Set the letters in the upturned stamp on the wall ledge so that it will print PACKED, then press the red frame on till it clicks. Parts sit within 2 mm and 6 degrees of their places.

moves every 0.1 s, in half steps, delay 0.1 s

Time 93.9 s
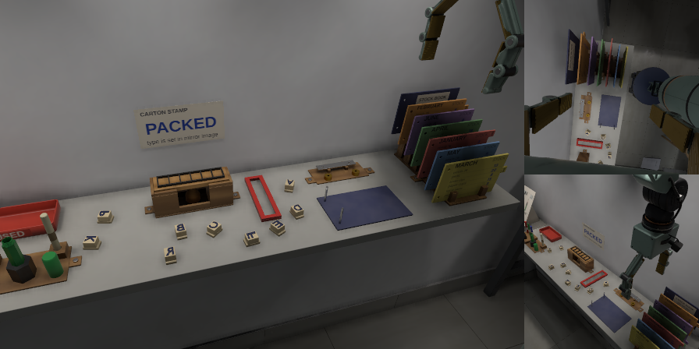C536 R599568432500600500528500404176e618406345

hold
R496500501500502500500
R490500499500504500500
R467500496500510500500
R440500492500518500500
R410502488500528500500
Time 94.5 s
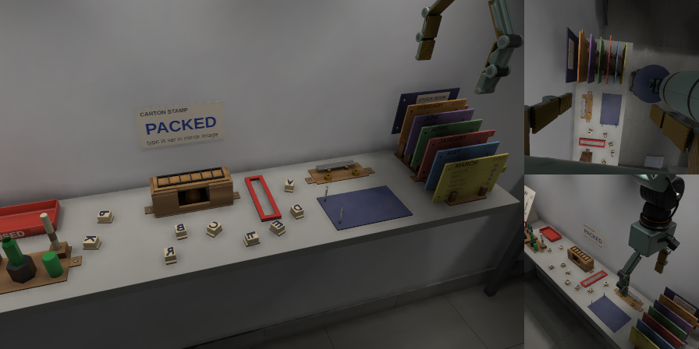C536 R593568432500600500520500402176e615407345

R389504485500536500500
R377506485500540502500
R371508484501540504500
R371508484499540506500
R368510482499540506500
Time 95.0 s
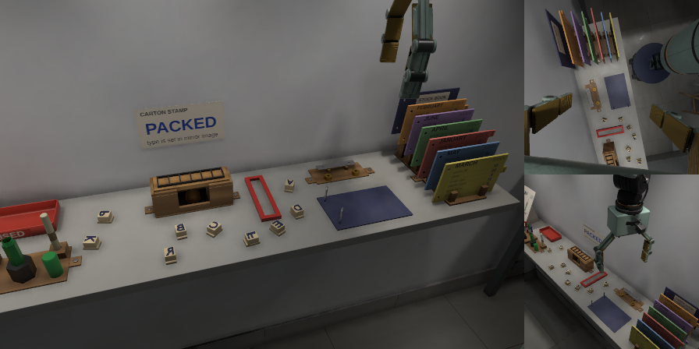C536 R565569428503600501489501401176e606408347

R371512484499540506500
R370514482499540506500
R371516484499542506500
R369518484499542506500
R369518484499540506500
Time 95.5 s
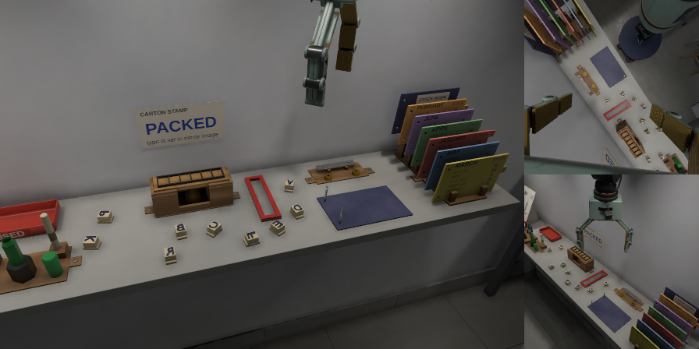C536 R532573424503600501453502412176e589413352

R371520484499540506500
R370522482499540506500
R371524484499540506500
R371526484501540506500
R371528484501542506500
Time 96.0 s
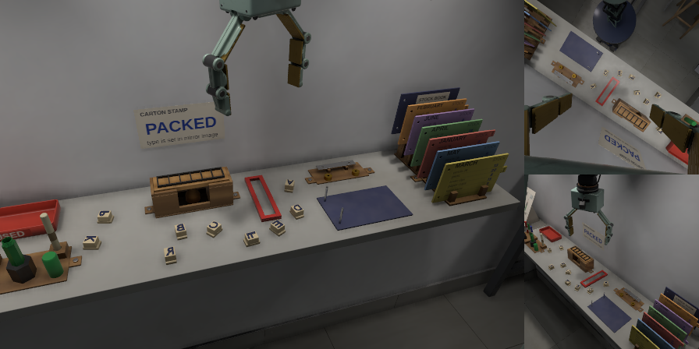C536 R495579419503600500422502438176e564423357

R371530484501542506500
R371530486501540506500
R383530486499536506500
R399526488499530506500
R430518494501522506500
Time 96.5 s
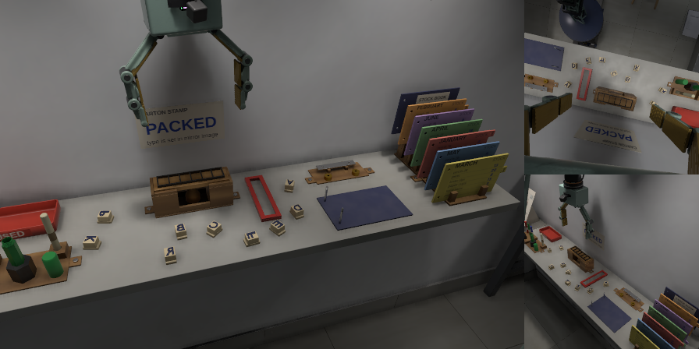C536 R467585415503600500406503466176e547433360

R459512496501512506500
R484504498
hold
hold
hold
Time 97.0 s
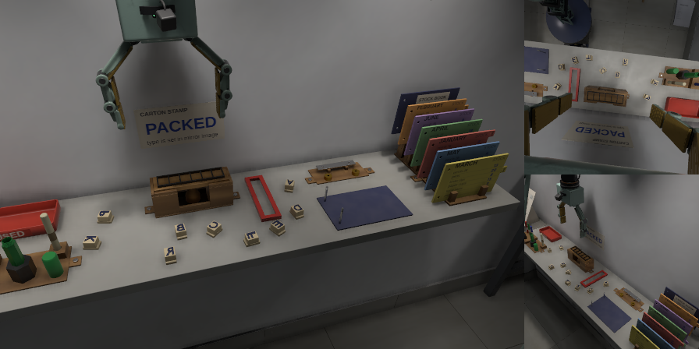C536 R459587414501600500403501474176e540437360

R500502502500500502500
hold
R500500500
hold
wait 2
R504504497500496500460
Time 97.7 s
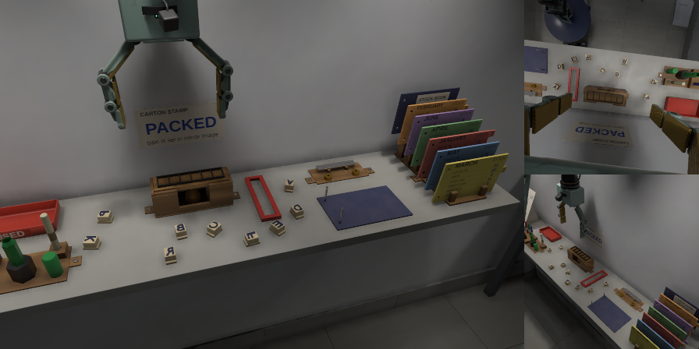C536 R459587414500600500403500474176e541437360

R509508493500490500460
R524524481500476500460
R538544466500460500460
R552574454500444500460
R557594448500436500460
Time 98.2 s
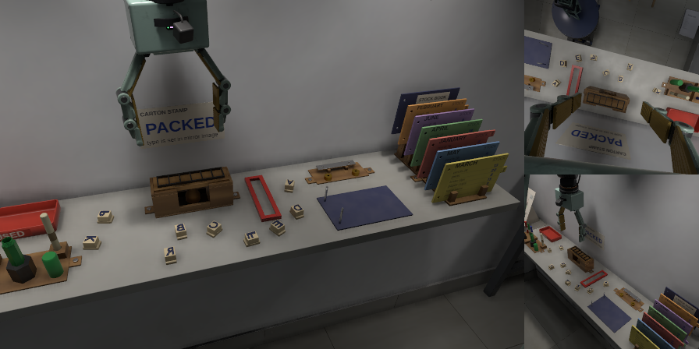C536 R464592410500600500409500458136e542436359

R557610448500436500460
R552612454500444500460
R538606466500462498460
R522592481500478498460
R509570491498490498473
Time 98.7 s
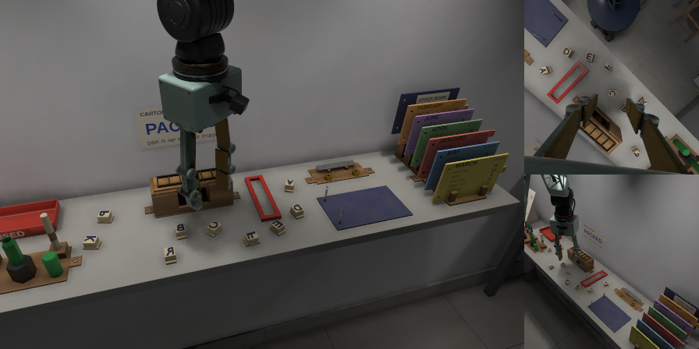C536 R477622398500600500443500418057e534442362

R504552499
R502530500
R498514500
R500504500
hold
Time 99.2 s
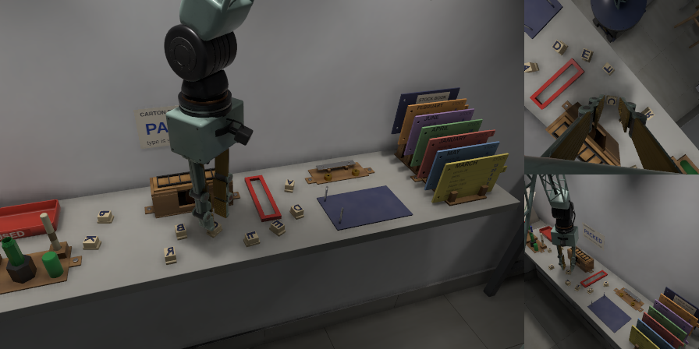C536 R478632398501600499445500416037e530447365

hold
hold
hold
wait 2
R498510500502504502500
R498520500502508502500
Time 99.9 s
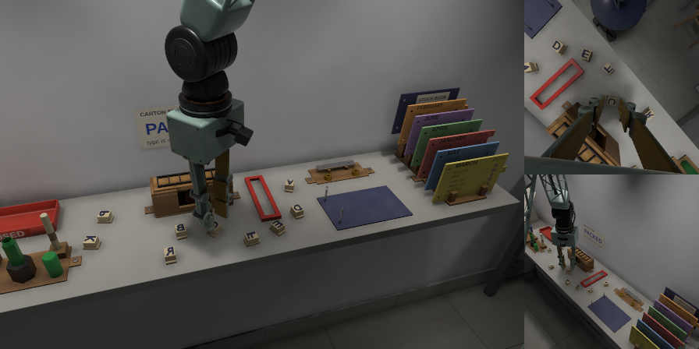C536 R478632398500600500444500417037e530447365

R498528498500506500500
R498526500
R500516500
R500506500500500500463
hold
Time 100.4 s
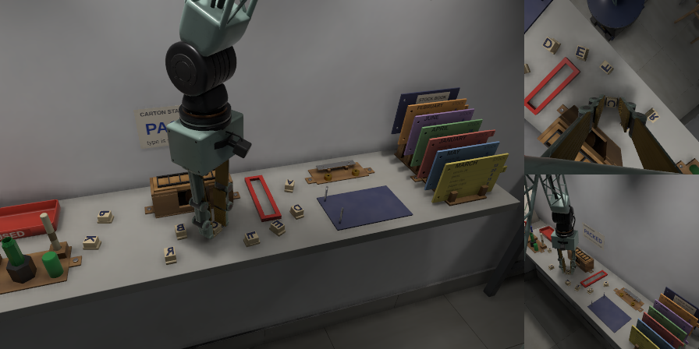C536 R478637398500600500442500419037e527451367

hold
hold
hold
hold
R500498500
R500488502
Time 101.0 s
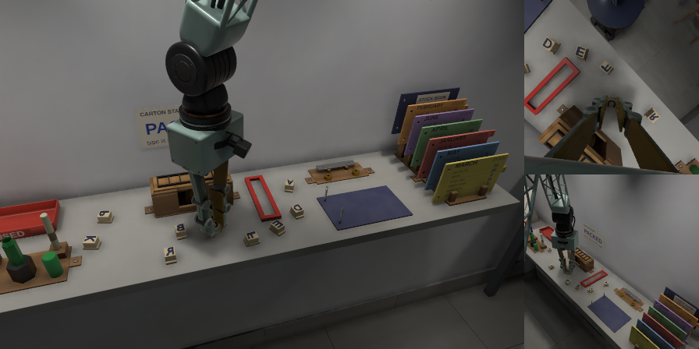C536 R478637398500600500442500419023e527451366

R499470504500494502500
R491432521500478502500
R481404541503458504500
R474406558503442504500
R469428567503432504500
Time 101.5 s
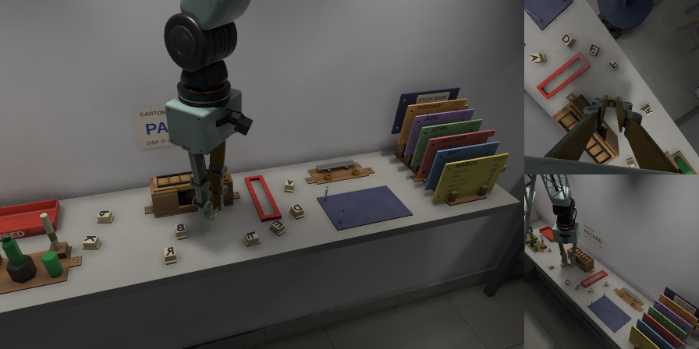C536 R476625402498600501455500411023e534444364

R468444573505428505500
R468450573507428507500
R469462567509434507500
R476488548507452505500
R486510528505472503500
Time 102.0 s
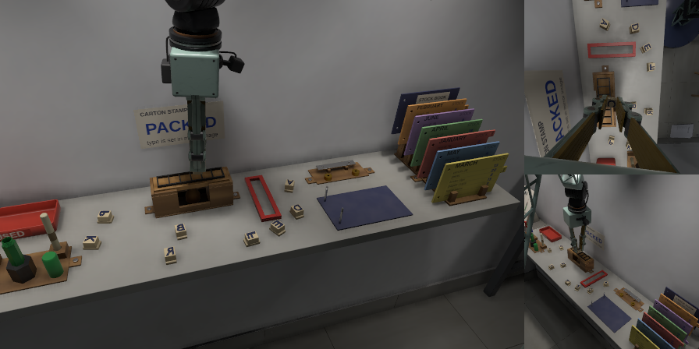C536 R467609420493600502520503402023e540442370

R494520513
R497518505
R498512500
hold
hold
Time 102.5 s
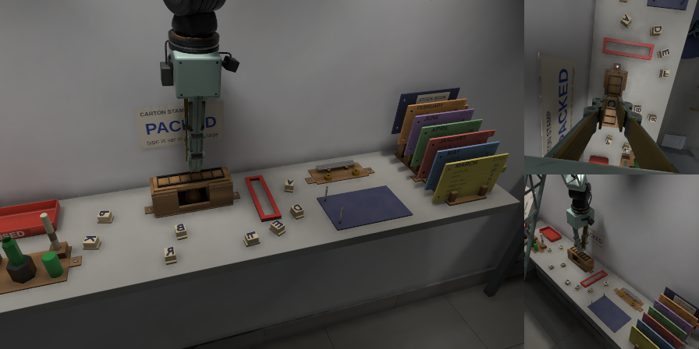C536 R466613423491600502528505404023e538444371

hold
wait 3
R500508500
R500518500
R500522500
R500518500
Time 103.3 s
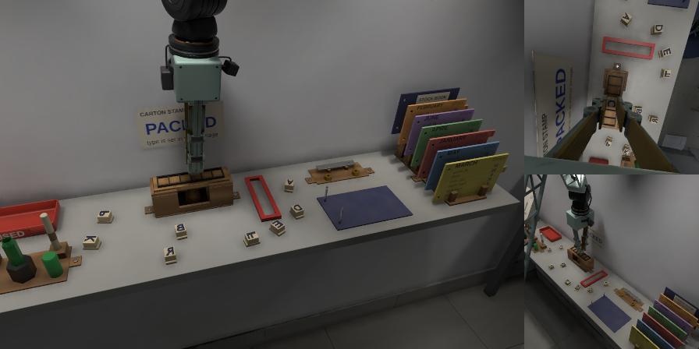C536 R466616423492600502528504404023e538445372

R500512500
R502510500
R506504497
R508504497
R510504497
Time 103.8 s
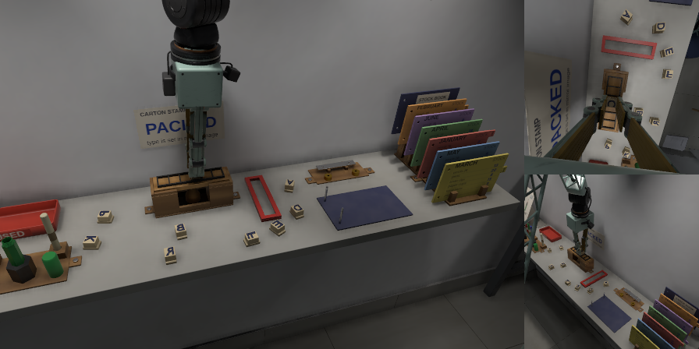C536 R466618422491600503528505404023e537446372

R506502497
R504502497499500494500
R500504498496498488500
R498508500496500484500
R498508500496500488500
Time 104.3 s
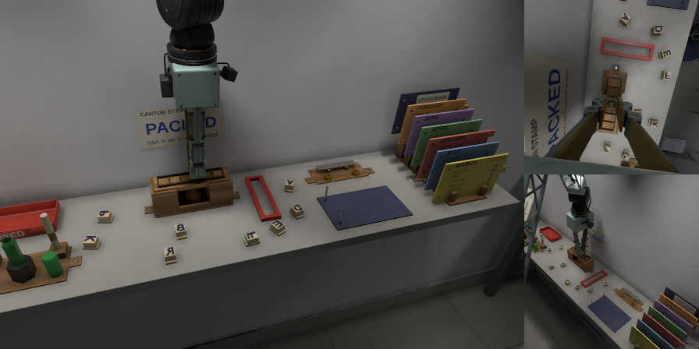C536 R466619423498600501528501404023e534449373

R498506500
hold
hold
R500502500500500500514
hold
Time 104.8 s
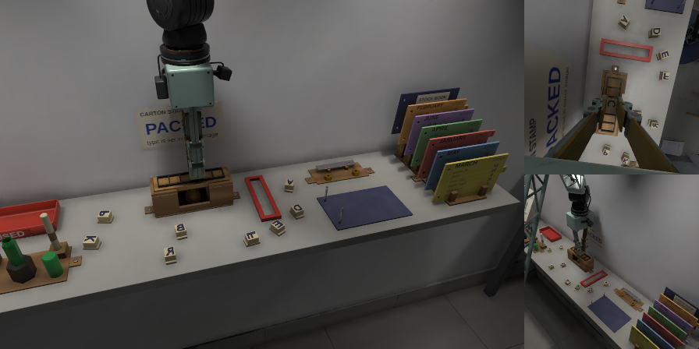C536 R466619423499600500528501404023e533450373

hold
hold
R500500498
hold
R500494500
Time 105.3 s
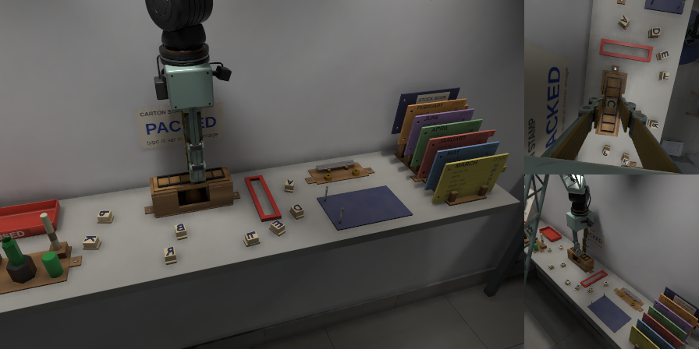C536 R466619423500600500528500404037e533450373

R502482502
R515470504500504500500
R536466509500510500500
R563478517500518500500
R590498526498526500500
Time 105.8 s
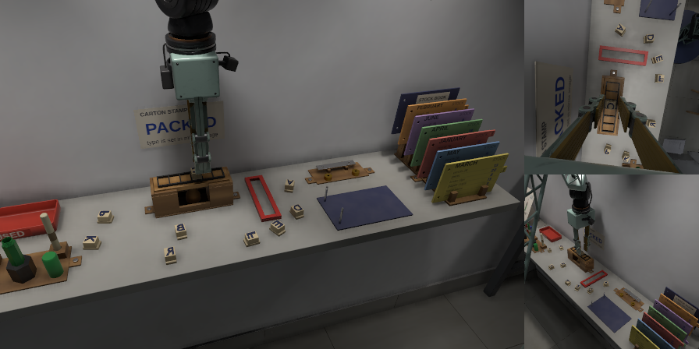C536 R473613424500600501521501402037e539445373

R609512529498530500500
R616516532498532498500
R614514533500532498500
R614516533499532496500
R611524531499530496500
